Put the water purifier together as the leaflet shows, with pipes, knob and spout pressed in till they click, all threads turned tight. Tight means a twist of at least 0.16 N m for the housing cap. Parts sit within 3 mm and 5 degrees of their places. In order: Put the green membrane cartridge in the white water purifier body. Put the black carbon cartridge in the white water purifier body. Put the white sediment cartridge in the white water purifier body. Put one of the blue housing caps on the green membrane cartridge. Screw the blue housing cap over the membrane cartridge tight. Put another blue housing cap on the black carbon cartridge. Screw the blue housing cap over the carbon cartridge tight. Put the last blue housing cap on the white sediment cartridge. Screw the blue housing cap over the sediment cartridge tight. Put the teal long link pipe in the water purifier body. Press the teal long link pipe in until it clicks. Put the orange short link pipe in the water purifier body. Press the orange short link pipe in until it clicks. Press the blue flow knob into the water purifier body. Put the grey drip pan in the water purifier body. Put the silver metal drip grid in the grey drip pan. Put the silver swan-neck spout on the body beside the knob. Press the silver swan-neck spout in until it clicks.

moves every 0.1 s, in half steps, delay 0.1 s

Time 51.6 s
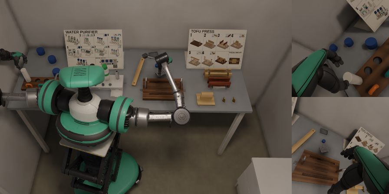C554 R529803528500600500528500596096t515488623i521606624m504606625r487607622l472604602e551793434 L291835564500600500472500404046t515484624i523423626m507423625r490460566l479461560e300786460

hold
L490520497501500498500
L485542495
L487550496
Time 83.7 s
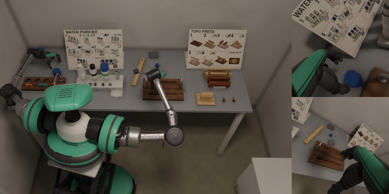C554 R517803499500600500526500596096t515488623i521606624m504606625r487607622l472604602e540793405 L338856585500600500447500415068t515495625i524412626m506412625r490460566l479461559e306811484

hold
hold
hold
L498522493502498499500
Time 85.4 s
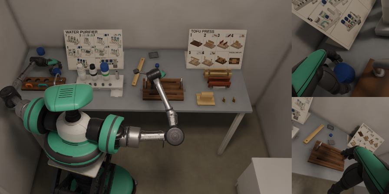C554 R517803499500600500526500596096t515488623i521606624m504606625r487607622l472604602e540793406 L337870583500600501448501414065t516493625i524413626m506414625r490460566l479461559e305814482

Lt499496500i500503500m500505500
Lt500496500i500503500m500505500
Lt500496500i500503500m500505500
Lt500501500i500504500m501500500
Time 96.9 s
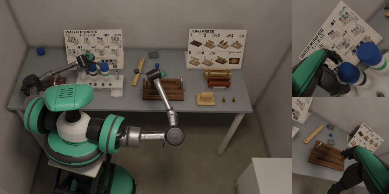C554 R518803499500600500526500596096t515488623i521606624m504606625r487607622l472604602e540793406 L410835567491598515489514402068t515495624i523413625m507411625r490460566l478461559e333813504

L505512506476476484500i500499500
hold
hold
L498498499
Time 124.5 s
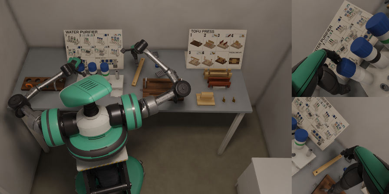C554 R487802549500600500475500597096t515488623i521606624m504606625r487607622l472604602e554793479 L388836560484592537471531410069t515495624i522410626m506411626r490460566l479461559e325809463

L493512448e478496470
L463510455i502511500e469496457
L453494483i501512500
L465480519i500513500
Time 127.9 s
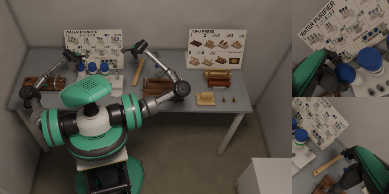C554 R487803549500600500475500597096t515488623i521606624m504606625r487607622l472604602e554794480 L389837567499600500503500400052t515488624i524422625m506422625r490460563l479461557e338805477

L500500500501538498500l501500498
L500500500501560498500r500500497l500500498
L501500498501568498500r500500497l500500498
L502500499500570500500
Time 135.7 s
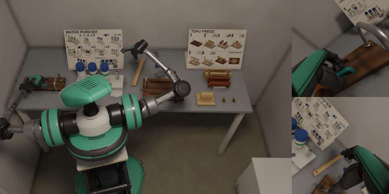C554 R487803549500600500475500597096t515488623i521606624m504606625r487607622l472604602e554793480 L321866546501595531498531405020t515470625i523434626m506436625r490460566l478461560e311813426

Lt500495500i500506500m500505500
Lt500495500i500505500m500505500
Lt500495500i500506500m500505500
Lt500500499i500506500m501500500
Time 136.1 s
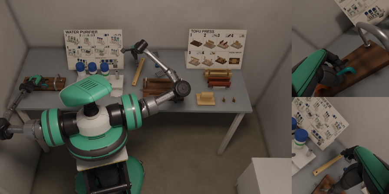C554 R487803549500600500475500597096t515488623i521606624m504606625r487607622l472604602e554793480 L321866546501595531498531405010t515466625i524441626m506441626r490460566l478461560e311813426

Lt500496499i500502499m500502499
Lt501490497i499504498m500504498r500500498l501500498
Lt501483495i499505497m499507497r500500497
Li499507497l501499497
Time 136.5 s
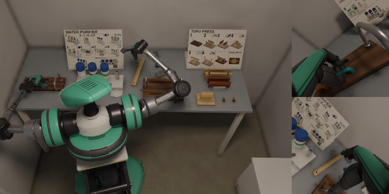C554 R487803549500600500475500597096t515488623i521606624m504606625r487607622l472604602e554793480 L321866546501595531498531405008t515465625i524442626m506442626r490460565l479461559e311813426

L500494500m500508497r500500497
L500470500i498508498r500500497l501500497
L500436500l500500498
L508400500r500500497l500500498
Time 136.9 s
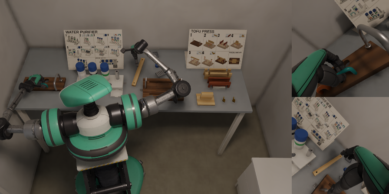C554 R487803549500600500475500597096t515488623i521606624m504606625r487607622l472604602e554793480 L321862546501595531498531405007t515464625i524442626m507442626r490460562l479460556e311813426

L521380500l500500498
L542376500
L560386502i499507497r500499497l500499498e497476516
L585404503
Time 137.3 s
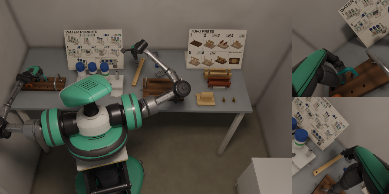C554 R487803549500600500475500597096t515488623i521606624m504606625r487607622l472604602e554793480 L326840546501595531498531405007t515464625i523442626m507442626r490460559l479460553e310808425

L603420504
L620442505r500499499l500499499
L624458507
L628470506
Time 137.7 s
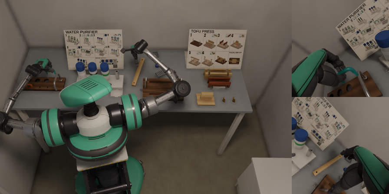C554 R487803549500600500475500597096t515488623i521606624m504606625r487607622l472604602e554794480 L347825547501595531498531405007t515464625i524442625m507442626r490459557l478459552e311807433

L630474506t502484494r500499499
L632474507
L632476507e545500593
L632474507e553494594
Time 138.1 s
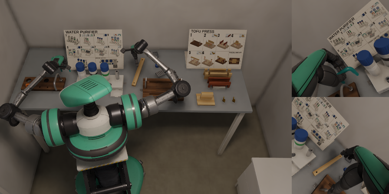C554 R487803549500600500475500597096t515488623i521606624m504606625r487607622l472604602e554794480 L373820548501595531498531405007t516464624i524442626m507442626r490458556l478458551e316809449

L630478506e562492592
L630486504e569494588
L630504504
L620534505
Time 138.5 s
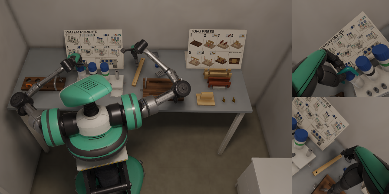C554 R487803549500600500475500597096t515488623i521606624m504606625r487607622l472604602e554793480 L400816549501595531498531405007t516464624i524442626m507442626r490458556l478458551e328808467

L605566505500498500500
L574596504
L547616502e526548504
L520628502e506552487
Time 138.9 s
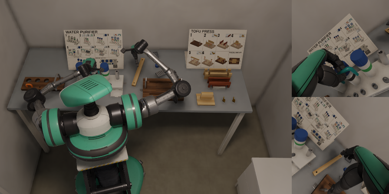C554 R488803550500600500475500597096t515488623i521606624m504606625r487607622l472604602e554793480 L419831550500595530498530405007t516464624i524442626m507442626r490458556l478458551e342813477

L506624500e500550481
L501582498
hold
L500502500502500501500
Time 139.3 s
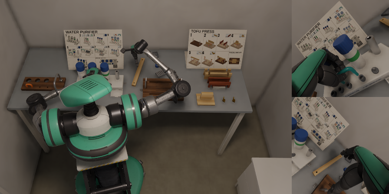C554 R487803549500600500475500597096t515488623i521606624m504606625r487607622l472604602e554794480 L420851550501595530498530405007t516464624i524442626m507442626r490458556l478458551e343822475

hold
L498500499
L501502498
L505510497503500503500
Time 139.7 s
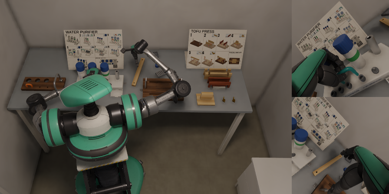C554 R487803549500600500475500597096t515488623i521606624m504606625r487607622l472604602e554793480 L420851550500595531498531405007t516464624i524442626m507442626r490458556l478458551e343823475

L507522496503502505500
L504528499
L500530500t501485495m499508495l500500499
L498528499
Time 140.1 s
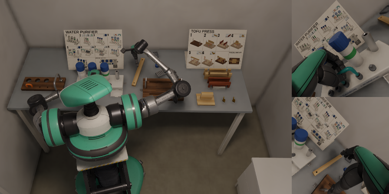C554 R487803549500600500475500597096t515488623i521606624m504606625r487607622l472604602e554794480 L421856550499595532496532405007t516464624i524442626m507442626r490458556l478458551e344824474

L499522498
L500510500
hold
hold
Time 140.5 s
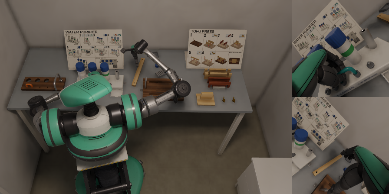C554 R487803549500600500475500597096t515488623i521606624m504606625r487607622l472604602e554794480 L421859550499595532496532405007t516464624i524442625m507442625r490458556l478458551e344826474

Lt501489497i499506498m499506498
L500502500t500496499i500502499m500502499
Lt500501500i500499500m500499500
Lt500501500i500499500m500499500
L500500500t500502500i500498500m500498500
L500496500t500502500i500498500m500498500
L499484498499498498500t500503500i500497500m500497500
L497474495497496495500r500501502l500501501
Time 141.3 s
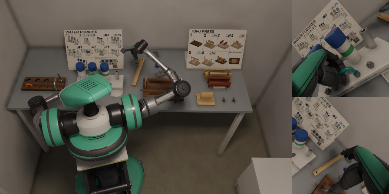C554 R487803549500600500475500597096t515488623i521606624m504606625r487607622l472604602e554794480 L421859550499595532496532405012t515467625i524440626m506440625r490458556l478458551e344826474

L497478495499498496500r500501504l500501503
Ll501502506
L500498500r500501507
Lr500501505l501500502
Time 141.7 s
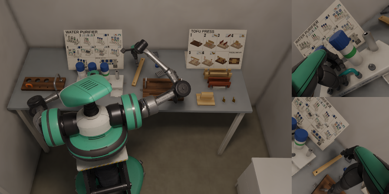C554 R487803549500600500475500597096t515488623i521606624m504606625r487607622l472604602e554794480 L421856549501595531498531405017t515469625i524437626m506437625r490459559l478460554e343825474

Lr500501505l500500502
Lt500494500i500506500m500505500l500500503
hold
Lt500494500i500506500m500505500
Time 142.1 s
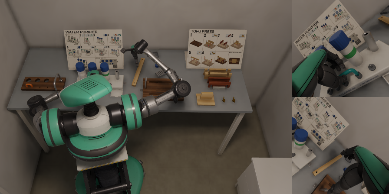C554 R487803549500600500475500597096t515488623i521606624m504606625r487607622l472604602e554794480 L421856549501595531498531405015t515468625i524438626m506438625r490460565l478461558e343825474

L500500500t500494500i499507500m500505500
Lt500495500i500506500m500505500
Lt500494500i500506500m500506500
Lt500495499i499504499m500502499
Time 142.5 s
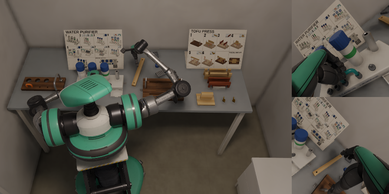C554 R487803549500600500475500597096t515488623i521606624m504606625r487607622l472604602e554794480 L421856549501595531498531405000t515460625i524447626m506445626r490460566l478461559e343825474

Lt501485494i498509496m499506496r500500498l501500499
Lt502480492i497509496m499508495r500500497l501500497
L500502500m499508496
Lt502490497i499502499m500503499r500500497l501500497
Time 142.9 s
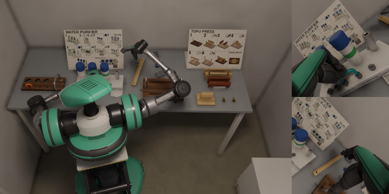C554 R487803549500600500475500597096t515488623i521606624m504606625r487607622l472604602e554794480 L421856549501595531498531405000t514457624i523452625m506449624r490460564l479461558e343825474

Lt501497499i501499500m500500501r500500497l501500498
L501502498t501497499i501498500l500500498
L499508498t502489496i500502499m500504499r499499499l499499499
L499512498t502487495i499504498m500505497e498498499
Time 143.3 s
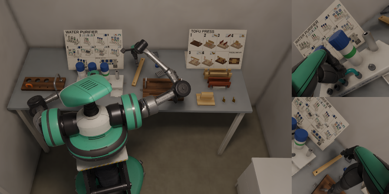C554 R487803549500600500475500597096t515488623i521606624m504606625r487607622l472604602e554793480 L421856549501595531498531405000t514458625i524452625m506448625r491460561l479460555e343826474

L499516498t502492497i499502499m500503498l500500501
L501520498m500503499r500499501
L501524496
L499526496r500500501l501500501
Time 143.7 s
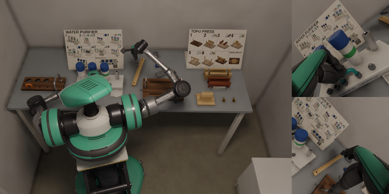C554 R487803549500600500475500597096t515488623i521606624m504606625r487607622l472604602e554793480 L421857549500595533498533405000t514457624i523453625m506448624r490459561l478460555e343825473

Lr500500501
Lt502492498
hold
hold
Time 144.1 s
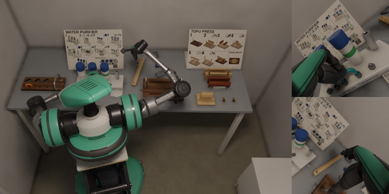C554 R487803549500600500475500597096t515488623i521606624m504606625r487607622l472604602e554793480 L421857549500594533498533406000t514457624i523453625m506447624r490459562l479460556e343826473

L501492498t502493498
L495460496t502499499i500497501m499500500r500500501l500500501
L476424490t502509500i501489502m500493500r500500502l500500502e477464499
L448408480t502515500i502481502m500486500r500501503l500501503e453454483
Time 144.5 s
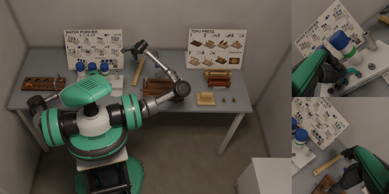C554 R487803549500600500475500597096t515488623i521606624m504606625r487607622l472604602e554794480 L421854549500595531498531405000t513458624i523452625m506448625r490459562l479460556e343825474

L415422470t501515501i501487500m500487501r500501503e428460455
L390450462498502499500t500510500i500489499e413470427
L377472458i499494499m500497500e408474403
L375486457e414474390
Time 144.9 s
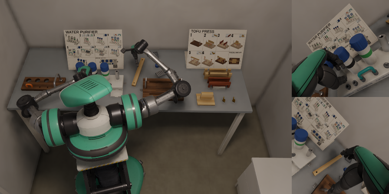C554 R487803549500600500475500597096t515488623i521606624m504606625r487607622l472604602e554794480 L406839544501595531498531405022t515472625i524437626m506434625r490460566l479461559e330817466

L374492459500502500500e424472378
L373496463e438464376
L371494471
L370494479
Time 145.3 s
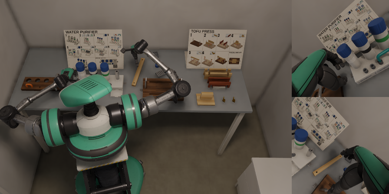C554 R487803549500600500475500597096t515488623i521606624m504606625r487607622l472604602e554794480 L381837536501595531497531405026t515473624i523433626m506433625r490460566l479461559e314811443

L370496487499502502500
L370496496
L370496506498502499500
L372494515
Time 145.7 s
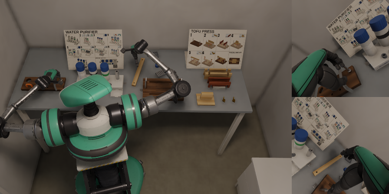C554 R487803549500600500475500597096t515488623i521606624m504606625r487607622l472604602e554794480 L355836533501595531496531405026t515473624i523433626m506433625r490460566l479461559e309804422

L372494523
L374496530
L374500535500502500500
L378508536
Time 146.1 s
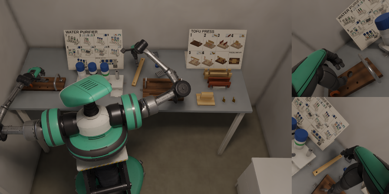C554 R487803549500600500475500597096t515488623i521606624m504606625r487607622l472604602e554794480 L329835538502595531496531405026t515473624i523433626m506433625r490460566l479461559e309801417

L383528535502502501500
L393550534502502501500e503514537
L417582525e505522533
L445598517e506528529
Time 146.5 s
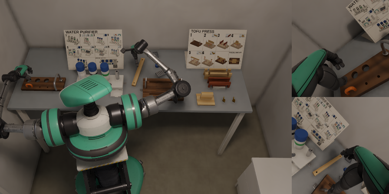C554 R487803549500600500475500597096t515488623i521606624m504606625r487607622l472604602e554794480 L305840545502595531495531405026t515473624i523433626m506433625r490460566l479461559e309804424

L475578507
L491530501
L501502498
hold
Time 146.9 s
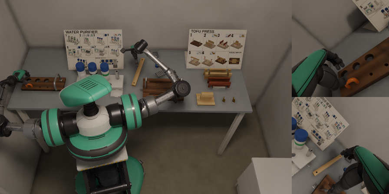C554 R487803550500600500475500597096t515488623i521606624m504606625r487607622l472604602e554794480 L297854547502595531495531405026t515473624i523433626m506433625r490460566l479461559e310808428

hold
L492522500500496500500
L484542499500490500500
L486552498
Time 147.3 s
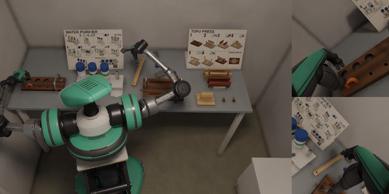C554 R487803549500600500475500597096t515488623i521606624m504606625r487607622l472604602e554794480 L297855547501595531496531405026t515473624i523433626m506433625r490460566l479461559e310808428

L494544498
L498536499
L500528500
L500514500
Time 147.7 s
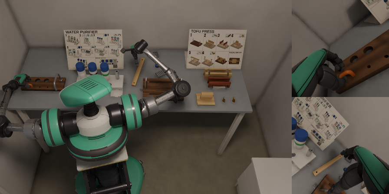C554 R487803549500600500475500597096t515488623i521606624m504606625r487607622l472604602e554794480 L295864547500595531499531405026t515473624i523433626m506433625r490460566l479461559e311811429

hold
hold
hold
Lt500495500i500507499m500505500
hold
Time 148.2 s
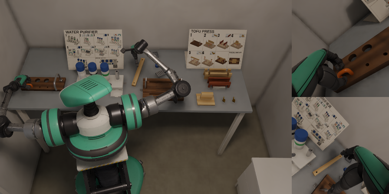C554 R487803549500600500475500597096t515488623i521606624m504606625r487607622l472604602e554794480 L295866547500595531499531405026t515473624i523433626m506433625r490460566l479461559e311812429

Lt500495500m500505500
Lt500496500i500504500m500505500
Lt500496500i500504500m500505500
Lt500496500m500505500
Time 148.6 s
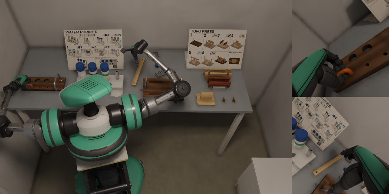C554 R487803549500600500475500597096t515488623i521606624m504606625r487607622l472604602e554794480 L295866547500595531499531405012t515467624i523441625m506440625r490460566l479461559e311812429

Lt500496500i500504500m500505500
Lt500499500i500501500m500501500
Lt500493498i500503499m500502498r500500499
Lt501488496i499505498m500505497r500500497l501500497
Lt501485495i499506498m499506497
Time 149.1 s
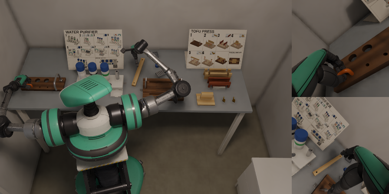C554 R487803549500600500475500597096t515488623i521606624m504606625r487607622l472604602e554794480 L295866547500595531499531405009t515466625i524442626m506442626r490460566l479461559e311812429

Lr500500497
L500484500t501486495i498508497m499508497r500500497l501500497
L500454500
L508420500r500500497
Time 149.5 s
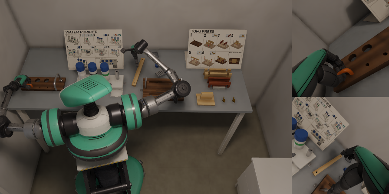C554 R487803549500600500475500597096t515488623i521606624m504606625r487607622l472604602e554794480 L295866547500595531499531405007t515465624i524442625m506442625r490460562l479461556e311812429

L527394500m500507497r500500497l500500498
L552388501
L577396503498500499500
L597418505r500499498l500499499
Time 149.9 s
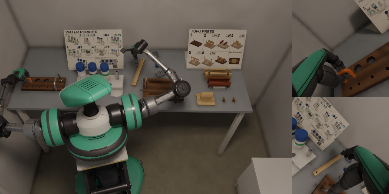C554 R487803549500600500475500597096t515488623i521606624m504606625r487607622l472604602e554794480 L300847547500595531499531405007t515465624i523443625m506443625r491460559l479461553e309806426

L611436505
L622450504500500500500e500488513
L626458505r499499499l500499499e502490521
L628462506500500500500
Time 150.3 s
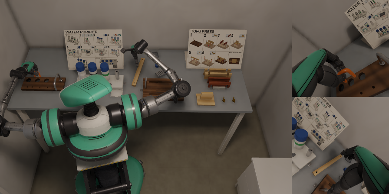C554 R487803549500600500475500597096t515488623i521606624m504606625r487607622l472604602e554794480 L321833548500595531499531405007t515465624i523443625m506443625r491460557l479460552e309803427

L628466506
L628464506r500498499l500499499
L628466506
L628464506
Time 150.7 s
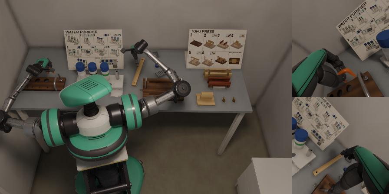C554 R487803549500600500475500597096t515488623i521606624m504606625r487607622l472604602e554793480 L347826549500595531499531405007t515465624i523443625m506443625r490458556l478459551e311804435

L629464504e528496580
L629470504
L629480504
L626508505
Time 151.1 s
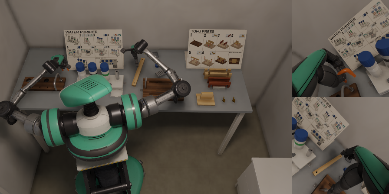C554 R487803549500600500475500597096t515488623i521606624m504606625r487607622l472604602e554793480 L373819549501595531499531405007t515465624i523443625m506443625r490457556l478458551e316803451

L615538506
L592576505e543530551
L562604502e528540525
L534622500e515550505
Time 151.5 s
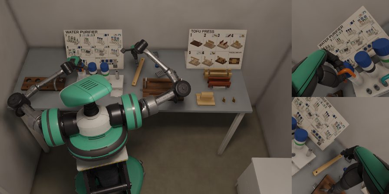C554 R487803549500600500475500597096t515488623i521606624m504606625r487607622l472604602e554793480 L396826551501595531499531405007t515465624i523443625m506443625r490457556l478458551e326807465

L513630500e509556490
L502604501e504544487
L500556500
hold
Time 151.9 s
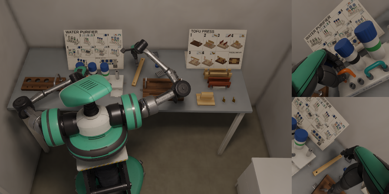C554 R487802549500600500475500597096t515488623i521606624m504606625r487607622l472604602e554793480 L400850551501595530498530405007t515465624i523443625m506443625r490457556l478458551e329817464

hold
hold
hold
L499508498502502499500
L499516498502504499500
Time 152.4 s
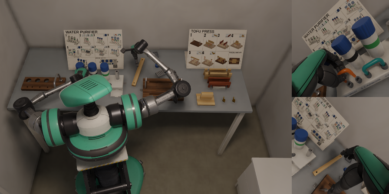C554 R487803549500600500475500597096t515488623i521606624m504606625r487607622l472604602e554794480 L400852551501595531498531405007t515465624i523443625m506443625r490457556l478458551e329818464

L498526499502504499500
L498528501
L498530499
L500526500
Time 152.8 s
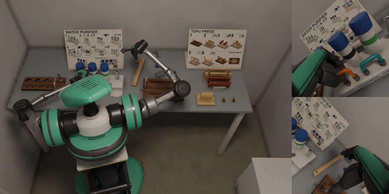C554 R487803549500600500475500597096t515488623i521606624m504606625r487607622l472604602e554794480 L400857550502595532496532405007t515465624i523443625m506443625r490457556l478458551e328820462

hold
L501506498
hold
hold
